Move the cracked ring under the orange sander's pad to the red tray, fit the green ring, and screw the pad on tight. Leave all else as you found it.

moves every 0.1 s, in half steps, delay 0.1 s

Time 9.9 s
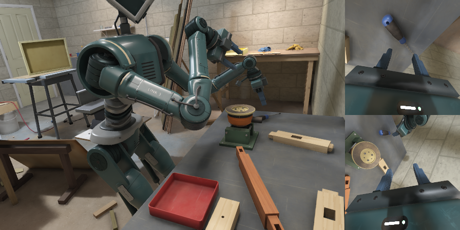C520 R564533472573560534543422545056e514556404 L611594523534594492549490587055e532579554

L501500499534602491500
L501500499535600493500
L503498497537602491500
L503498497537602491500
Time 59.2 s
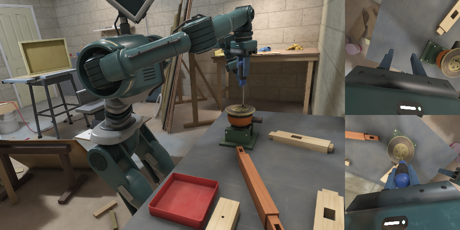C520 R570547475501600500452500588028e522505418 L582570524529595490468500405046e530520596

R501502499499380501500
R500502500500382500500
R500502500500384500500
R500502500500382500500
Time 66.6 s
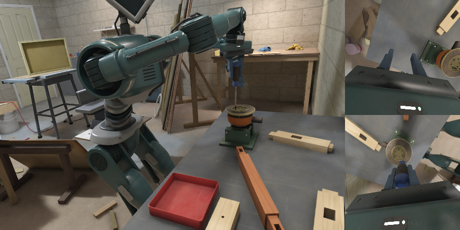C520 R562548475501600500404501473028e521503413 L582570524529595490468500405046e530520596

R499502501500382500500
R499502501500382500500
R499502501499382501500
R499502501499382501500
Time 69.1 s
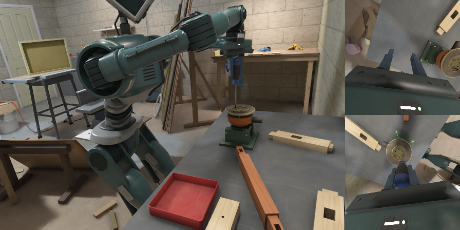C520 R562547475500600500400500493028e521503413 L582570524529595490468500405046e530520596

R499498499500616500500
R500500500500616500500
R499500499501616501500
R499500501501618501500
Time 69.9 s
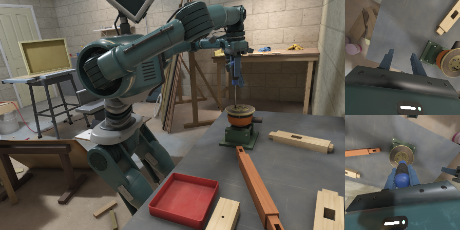C520 R562546475500600500502500600028e519496413 L582570524529595490468500405046e530520596

R499500501500618500500
R500502500500612500500
R500508500500586500500
R500512500500548500500
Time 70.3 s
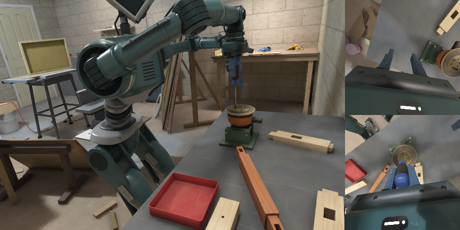C520 R562547475501600500574500567028e517491414 L582570524529595490468500405046e530520596

R500510500501482501500
R499504499499422501500
R499504499499390501500
R499504499499382501500
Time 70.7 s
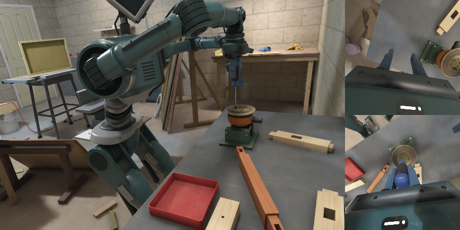C520 R562548475501600500548500588028e518493414 L582570524529595490468500405046e530520596

R500504497499380501500
R500504497499380501500
R500504497500380503500
R501504499499380501500
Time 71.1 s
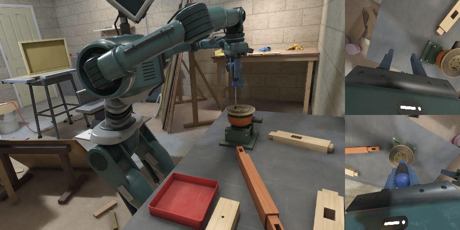C520 R562548475501600500477500597028e519496413 L582570524529595490468500405046e530520596

R501504499499382501500
R501504499499380501500
R501504499500380500500
R500504500500380500500
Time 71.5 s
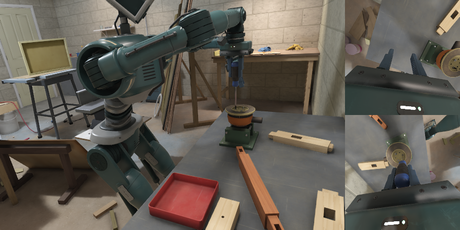C520 R562548475500600500408500539028e521501413 L582570524529595490468500405046e530520596

R500504500500382500500
R500504500499380501500
R500504500499380501500
R500504500500382500500
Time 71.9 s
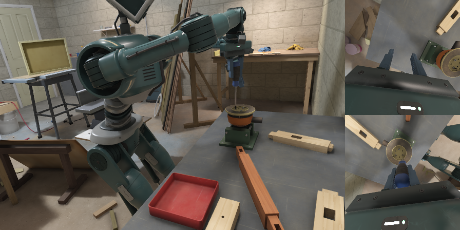C520 R562548475500600500406500467028e521503413 L582570524529595490468500405046e530520596

R499504501500380500500
R499504501500380500500
R499504501499380501500
R499504501499380501500
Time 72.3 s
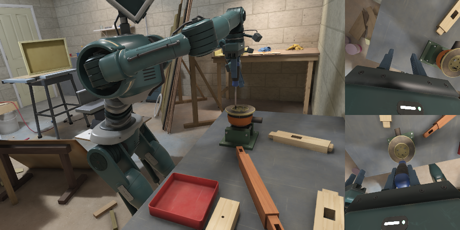C520 R562548475501600500471500404028e522506413 L582570524529595490468500405046e530520596

R499504501500380500500
R497504500501390501500
R500504500501428501500
R499504501500468503500
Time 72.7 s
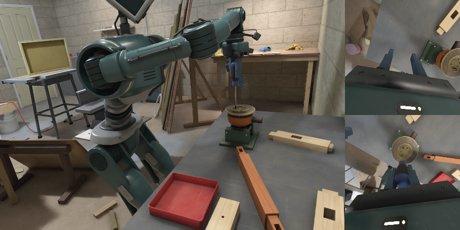C520 R562548475501600500537500407028e522508413 L582570524529595490468500405046e530520596

hold
hold
R500496500
R500490500501506501500
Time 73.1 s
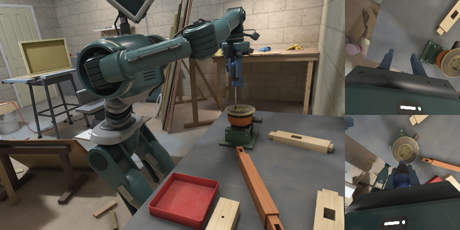C520 R562548475501600500543499410028e522508413 L582570524529595490468500405046e530520596

R500488500501546501500
R501494499500588500500e496484499
R501498499500610500500
R501500499500616500500
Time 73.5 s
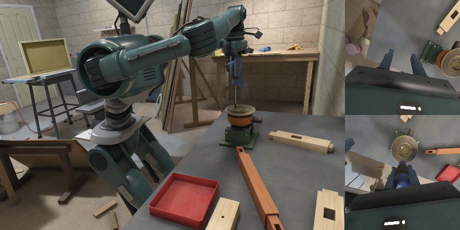C520 R562546475500600500493500400028e522505414 L582570524529595490468500405046e530520596

R501500499500618500500
R501500499500618500500
R500498497500616500500
R499500499501616501500
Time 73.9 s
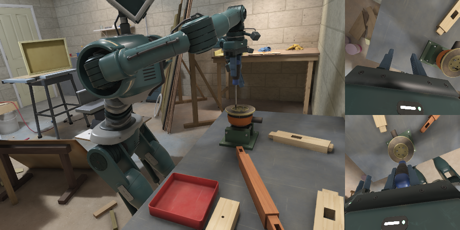C520 R562546475500600500421500439028e521503413 L582570524529595490468500405046e530520596

R499500499501616501500
R500500500500616500500
R500498500500616500500
R499500499500618500500
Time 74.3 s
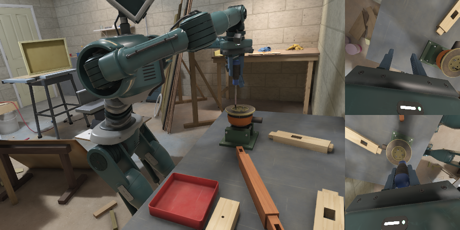C520 R562546475500600500401500517028e521501413 L582570524529595490468500405046e530520596

R499500499500618500500e493480499
R497500500500618500500
R499498501500616500500
R500500500500616500500
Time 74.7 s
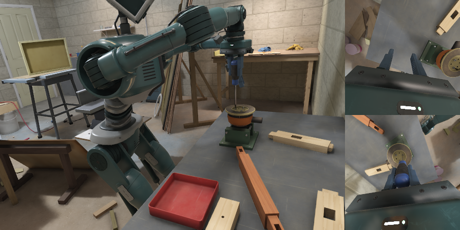C520 R562546475500600500438500579028e520498413 L582570524529595490468500405046e530520596

R500500500501616501500
R499500501501616501500
R499498501500616500500
R499500501499616501500
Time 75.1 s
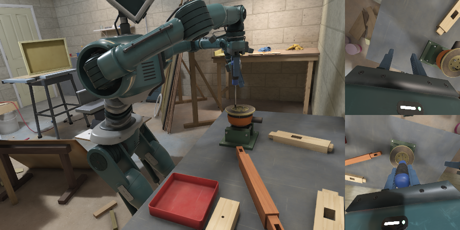C520 R562546475500600500527500596028e518494414 L582570524529595490468500405046e530520596

R499500501500618500500
R500502500500612500500
R500508500500586500500e493482507
R500512500500550500500
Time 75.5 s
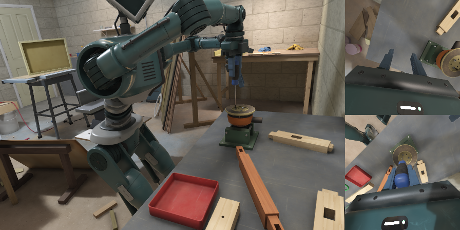C520 R562547475500600500583500556028e517491415 L582570524529595490468500405046e530520596

R500508500500482500500
R499504499499420501500
R499504499499388501500
R500504497499382501500
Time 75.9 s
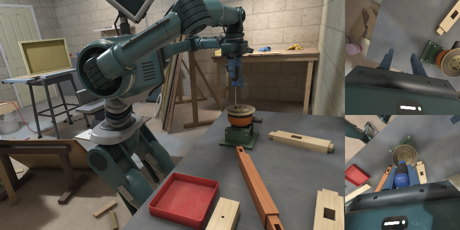C520 R562548475501600500568499574028e517491415 L582570524529595490468500405046e530520596

R500504497500382503500
R500504497500382503500
R500504497500380500500
R500504500500380500500
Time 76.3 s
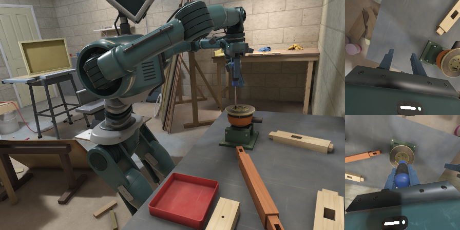C520 R562548475501600500492500600028e519495413 L582570524529595490468500405046e530520596

R501504499499380501500
R501504499499380501500
R501504499500380500500
R500504500500380500500
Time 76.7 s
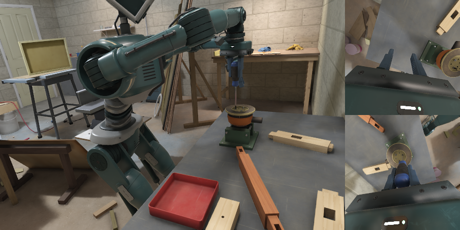C520 R562548475501600500414500551028e520500413 L582570524529595490468500405046e530520596

R500504500500382500500
R500504500499380501500
R500504500499380501500
R500504500499380501500
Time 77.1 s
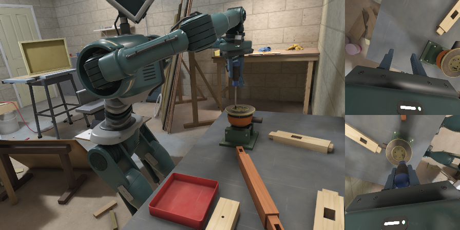C520 R562548475501600500402501481028e521503413 L582570524529595490468500405046e530520596

R500504500500380500500
R500504500500382500500
R499504501500382500500
R499504501499380501500e501506501
